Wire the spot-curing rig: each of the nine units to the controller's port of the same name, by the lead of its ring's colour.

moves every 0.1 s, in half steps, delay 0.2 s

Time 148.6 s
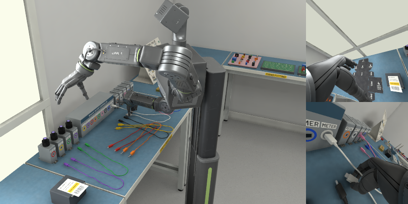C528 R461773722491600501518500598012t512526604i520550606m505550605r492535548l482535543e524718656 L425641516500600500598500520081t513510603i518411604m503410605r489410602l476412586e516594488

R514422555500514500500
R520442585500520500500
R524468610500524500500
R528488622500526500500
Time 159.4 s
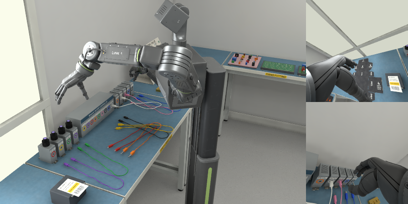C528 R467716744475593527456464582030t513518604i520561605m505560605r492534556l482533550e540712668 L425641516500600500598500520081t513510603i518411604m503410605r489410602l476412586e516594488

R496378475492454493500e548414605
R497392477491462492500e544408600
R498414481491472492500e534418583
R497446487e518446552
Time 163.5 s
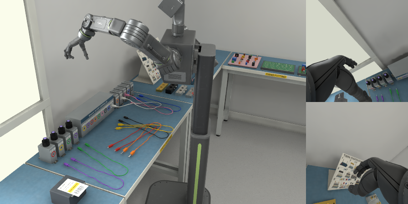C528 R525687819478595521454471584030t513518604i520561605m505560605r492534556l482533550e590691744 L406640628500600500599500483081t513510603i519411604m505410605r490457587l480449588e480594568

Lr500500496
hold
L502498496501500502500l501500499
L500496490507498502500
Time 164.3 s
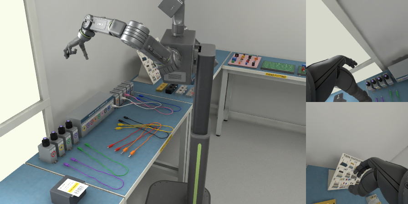C528 R525687819478595521454471584030t513518604i520561605m505560605r492534556l482533550e590691744 L406640627498600504599502484081t513511603i520411604m506410605r492466555l482468550e481595566

L500488447550492519500e551564425
L500492442559490520500e558584418
L503506432565486518500e561606415
L501530423567478511500e560622421
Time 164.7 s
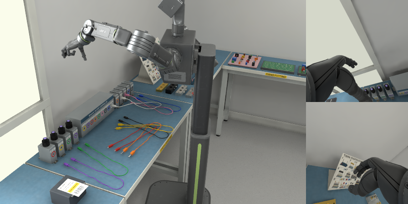C528 R525687819478595521454471584030t513518604i520561605m505560605r492534556l482533550e590691744 L405638621489596525598514490081t513511603i520411604m506410605r492466555l482468550e487601557

L499562417560472499500e550630434
L497598421549466485500e535630450
L495628431539464472500e520620467
L497654450531464461500e504616479
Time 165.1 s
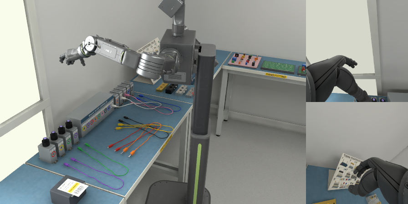C528 R525687819478595521454471584030t513518604i520561605m505560605r492534556l482533550e590691744 L405642609479581554598520507081t513511603i520411604m506410605r492466555l482468550e496619545

L500668474523466454500e491610492
Re500498500 L506676505518472451500e474604502
L512678536513478452500e460600513
L516672566507486454500e441592525
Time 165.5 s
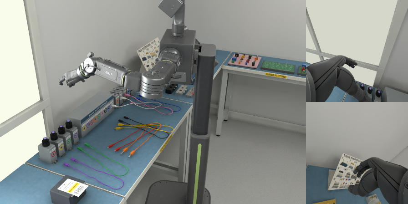C528 R525687819478595521454471584030t513518604i520561605m505560605r492534556l482533550e590690744 L404665602483574565596498527081t513511603i520411604m506410605r492466555l482468550e498637540

L521662593501492456500e428582535
L524648610494498459500e417568544
L528632618485502464500e408552554
L530618618478506472500e402532560
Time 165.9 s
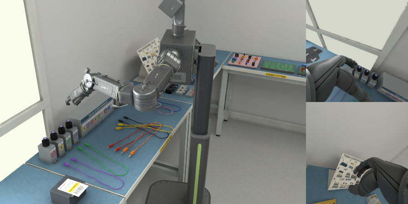C528 R525687819478595521454471584030t513518604i520561605m505560605r492534556l482533550e590691744 L406691612496574568590474534081t513511603i520411604m506410605r492466555l482468550e491652543

L530602608470508478500e400518567
L531588592465508487500e405498566
L526574573460508493500e410486567
L519560551457508500500e416470568
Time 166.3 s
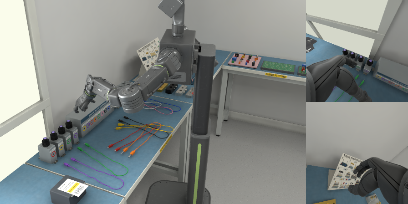C528 R525687819478595521454471584030t513518604i520561605m505560605r492534556l482533550e590690744 L411710629510580559586463536081t513511603i520411604m506410605r492466555l482468550e477659552

L512546531455508507500e425458563
L504534512456506511500e434452561
L498524497457504516500e445448553
L491514485461504518500e455450547
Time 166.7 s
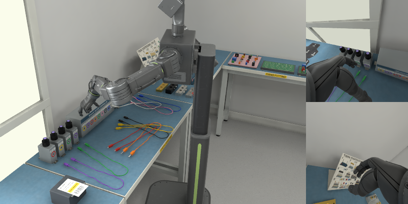C528 R525687819478595521454471584030t513518604i520561605m505560605r492534556l482533550e590690744 L414720637512591539588472539081t513511603i520411604m506410605r492466555l482468550e464656562

L486506478465502520500e463450541
L483500475469502519500e471454535
L483496475475500517500e476458531
L487494480480500513500e483470523
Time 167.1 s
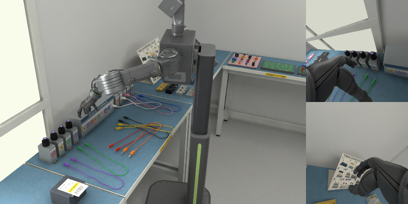C528 R525687819478595521454471584030t513518604i520561605m505560605r492534556l482533550e590690744 L412723635503598520590488542081t513511603i520411604m506410605r492466555l482468550e456648569

L491496485486500508500e489480516
Le495490509
hold
hold
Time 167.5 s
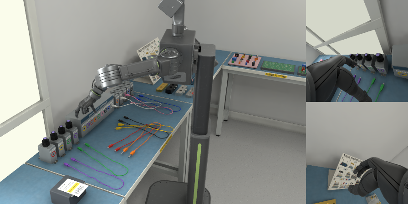C528 R525687819478595521454471584030t513518604i520561605m505560605r492534556l482533550e590691744 L409722632497600509591499542081t513511603i520411604m506410605r492466555l482468550e453643573

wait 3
L504498499
hold
hold
L503498498
hold
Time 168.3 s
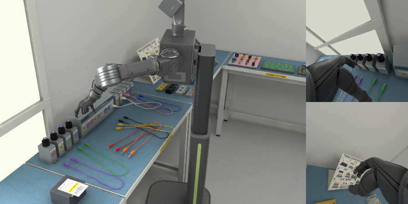C528 R525687819478595521454471584030t513518604i520561605m505560605r492534556l482533550e590691744 L409722631497600508591500542081t513511603i520411604m506410605r492466555l482468550e452642574

hold
L502516496500494500500t500496501i500507501m500504500
L501538494501488502500t500490501i500513501m500510500
L502568493501478502500t500489501i500514501m500512500
L504592495501470502500t500487500i500511500m500512500e480558543
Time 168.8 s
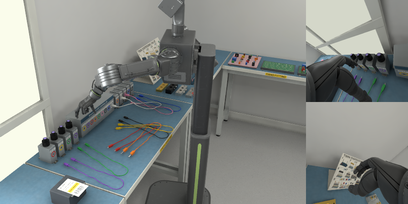C528 R525687819478595521454471584030t513518604i520561605m505560605r492534556l482533550e590691744 L409723631496600508590500543081t513508604i520416605m506413605r492466555l482468550e452643574

L504608495500464500500t500488500i500511500m500512500e479570554
L503616498498462501500t500488500i500511500m500512500e481574560
L503616498500462500500t500488500i500511500m500512500e487576558
L505608496500464500500t500489500i500505500m500511500e493576556
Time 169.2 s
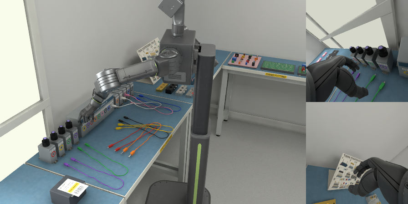C528 R525687819478595521454471584030t513518604i520561605m505560605r492534556l482533550e590690744 L409737630495600508582500557049t513492605i520432606m505429605r492466555l482468550e450650579

L505588496500470500500t500497500i500504500m500505500e497564545
L505566496498478501500t500497500m500503500e500548536
L503540498500486503500t500497499i500504499m500502499
L503522498t501484496i499509498m500508497r500500498l501499498
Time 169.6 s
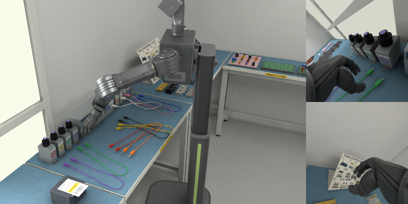C528 R525687819478595521454471584030t513518604i520561605m505560605r492534556l482533550e590690744 L409753630494600506570500571029t513482605i520440606m505440605r492466555l482468550e448662587

L503510498500496500500t500497500i500502500m500501500r500499500l501500500
Lt500503501i501497501m500498501r500500501
L502500499l500500501
hold
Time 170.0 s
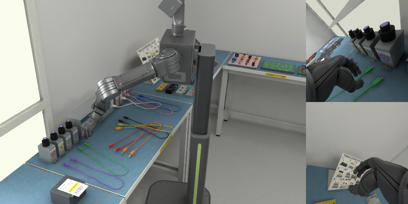C528 R525687819478595521454471584030t513518604i520561605m505560605r492534556l482533550e590690744 L410757630493600506567500574017t513474603i519446605m505444604r492466555l482467550e448666590

hold
L497518510
L490538520
L487558525
L487566525
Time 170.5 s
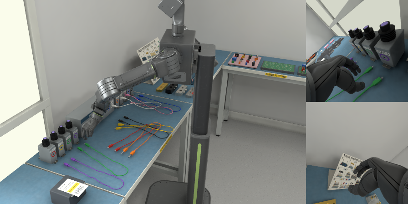C528 R525687819478595521454471584030t513518604i520561605m505560605r492534556l482533550e590690744 L409758630493600506567500574025t513479604i520442606m505442605r492466556l482467550e448666591

L489562519501498502500
L493554513e508536539
L498546507e507528532
L500540503
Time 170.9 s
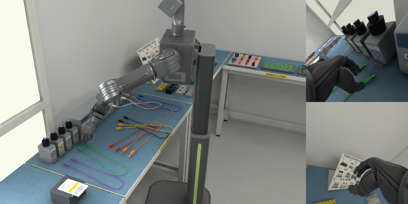C528 R525687819478595521454471584030t513518604i520561605m505560605r492534556l482533550e590690744 L407767634494600506567500574025t513479604i520442606m505442605r492466556l482467550e449673598

L500526500
L502514499
hold
Lt500496500i500504500m500502500
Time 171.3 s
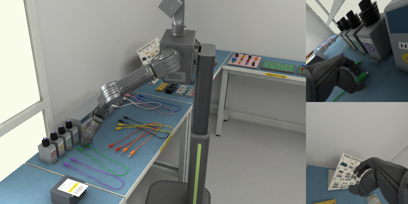C528 R525687819478595521454471584030t513518604i520561605m505560605r492534556l482533550e590690744 L407774635493600506566500575025t513479604i520442606m505442605r492466556l482467550e450677603

Lt500494500i500506500m500504501
Li500507500
Lt500495500i500507500m500505500
Lt500496500i500507500m500506500
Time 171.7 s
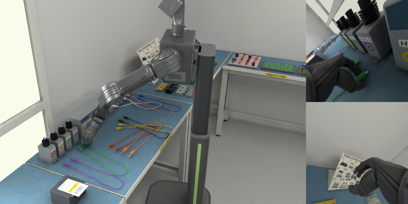C528 R525687819478595521454471584030t513518604i520561605m505560605r492534556l482533550e590690744 L406774635493600506566500575020t513476605i520445606m506443605r492466556l482467550e450678603

Lt500496500i499507499m500507499
Lt500501500i499502499m500506499
Lm500506500
Lm500505500
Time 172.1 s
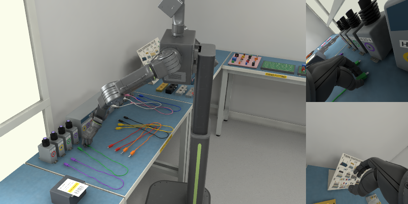C528 R525687819478595521454471584030t513518604i520561605m505560605r492534556l482533550e590690744 L406774635493600506566500575011t513473605i521451606m506447606r492466556l482467550e450678603

Lm499505500
Lm499506500
Lm499507500
Lt500497500m500503499
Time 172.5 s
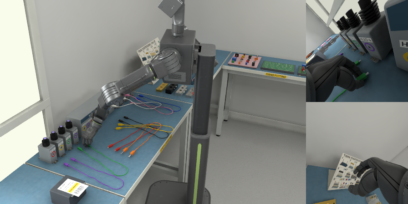C528 R525687819478595521454471584030t513518604i520561605m505560605r492534556l482533550e590690744 L406774635493600506566500575011t513475605i520452606m506451606r492466556l482467550e450678603

Lt501489497i499505499m500505497r500500499l500500499
Lt501481494i499508497m499508495r500500497l500500498
Lt502478491i498511495m499511493
Lm499511494r500500497l501500498
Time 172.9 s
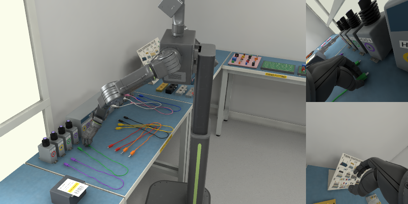C528 R525687819478595521454471584030t513518604i520561605m505560605r492534556l482533550e590690744 L406774635493600506566500575009t513474605i520452606m506452606r492466556l482467550e450678603

Lt502479492m499511495l501499498
Lr500500498
Lr500500498l500500498
hold
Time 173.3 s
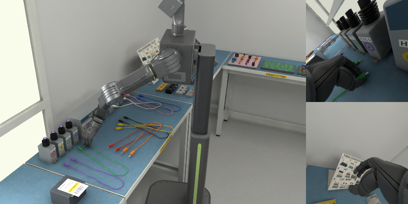C528 R525687819478595521454471584030t513518604i520561605m505560605r492534556l482533550e590690744 L406774635493600506566500575007t513472604i520453605m505453605r492466552l482467547e450678603

Lr500500498l500500498
hold
L502498499
L502478499i498511496r500499499l500499499
L503454498
L501428494
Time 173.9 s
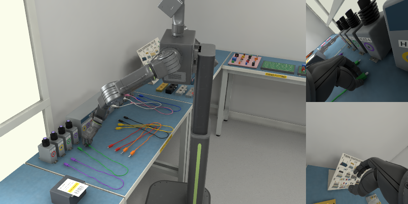C528 R525687819478595521454471584030t513518604i520561605m505560605r492534556l482533550e590690744 L406774635493600506566500575007t513472604i520453605m504453605r492467549l482466544e450678603

L501416489500496500500r500499499l500499499e485444458
L501418469500486500500e489444453
L501430446500476500500e497452447
L503454425500464500500e504468449
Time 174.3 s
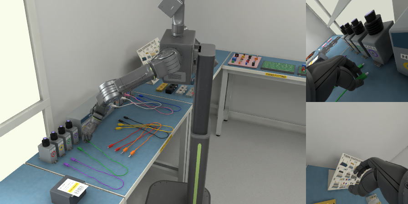C528 R525687819478595521454471584030t513518604i520561605m505560605r492534556l482533550e590690744 L406766635493600506566500575007t513472604i520453605m504453605r492465548l482465544e449672598

L501476413500458500500r499499499
L502496420500462500500
L501508436500470500500
L501510459500480500500
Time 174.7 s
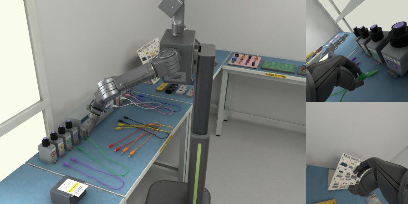C528 R525687819478595521454471584030t513518604i520561605m505560605r492534556l482533550e590690744 L407757625492600505554500584007t513472605i520453605m504453605r492465547l482465543e449666591

L503508478
hold
hold
hold
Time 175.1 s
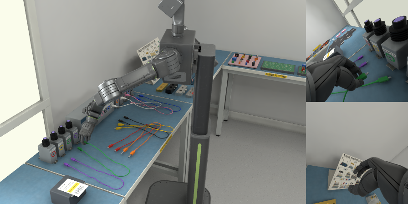C528 R525687819478595521454471584030t513518604i520561605m505560605r492534556l482533550e590690744 L406758617491600504542500591007t513472605i520453605m504453605r491464547l482465543e450667587

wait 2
L479506506
L457512516500498500500
L431520525
L420522531e487526581
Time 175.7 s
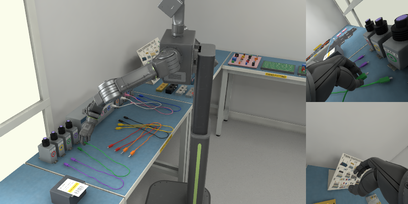C528 R525687819478595521454471584030t513518604i520561605m505560605r492534556l482533550e590690744 L406759617491600504541500591007t513472605i520453605m504453605r491464547l482465543e450667588

L426518529500498500500
L438510525
L458504517
L470500513
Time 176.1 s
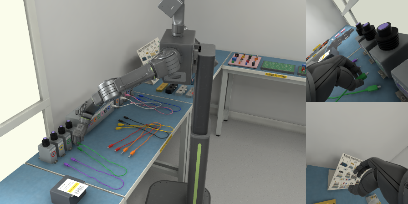C528 R525687819478595521454471584030t513518604i520561605m505560605r492534556l482533550e590690744 L395762621492600504540500592007t513472605i520453605m504453605r491464547l482465543e448671598

L479498509
L483498508
hold
L494498502
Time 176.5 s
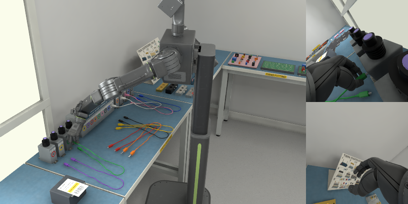C528 R525687819478595521454471584030t513518604i520561605m505560605r492534556l482533550e590690744 L389763624492600504540500592007t513472605i520453605m504453605r491464547l482465543e448673605

Li497512495
hold
L498500501
hold
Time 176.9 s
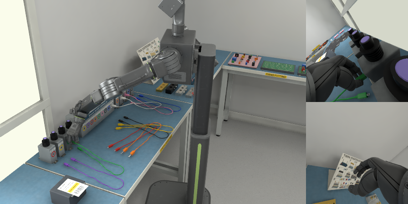C528 R525687819478595521454471584030t513518604i520561605m505560605r492534556l482533550e590690744 L388763624492600504539500592007t511472604i520454605m504453606r491464547l482465543e448674606

Lt505473489i498513494m500513494
L498498504t508461477i496520489m499520488r500500501
L495498506t510455468i495524485m499524484
L493498510t510455467i494525484m498525483
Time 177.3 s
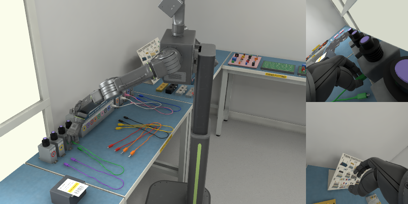C528 R525687819478595521454471584030t513518604i520561605m505560605r492534556l482533550e590690744 L388763624492600504539500592006t511472604i520454605m504453606r491464547l482465543e448674606

L491500512r500500499
L491500512
hold
L495498509
